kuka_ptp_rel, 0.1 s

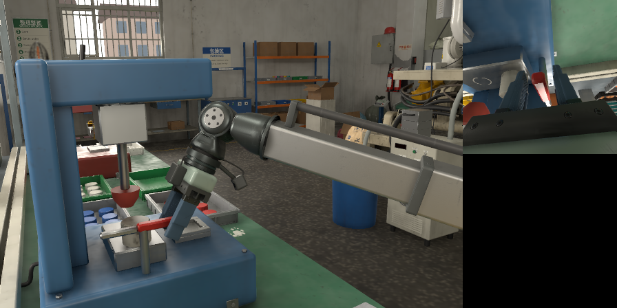R joints 51 104 214 226 22 -84 -49, 735 -712 192, 50 -2 -87, 1 100 -2, 42. Camera 934 -29 477, -43 -88 -21, -90 44 -3

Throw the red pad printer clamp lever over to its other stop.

PTP_REL {A1 0.04, A2 -0.07, A3 0.3, A4 0.3, A5 0.41, A6 -0.06, A7 0.11}
GRIP(1.6)
